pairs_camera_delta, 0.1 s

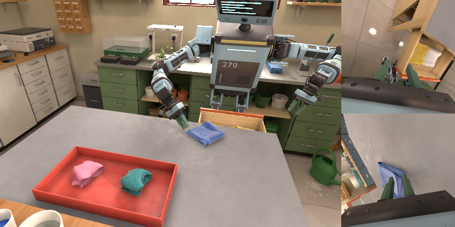R 80 68 1146, 55 83 -6, -54 41 74, 22. L 725 -14 1233, -39 82 42, -92 -36 -15, 46. Base. Camera 1476, 2 -86 -50

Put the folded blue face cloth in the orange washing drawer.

R: position x=+1 y=-5 z=+0 rotation rx=-0.9 ry=-2.6 rz=+0.9 | L: position x=+0 y=+0 z=+0 | base forward=+0 left=+0 turn_left=+0.0
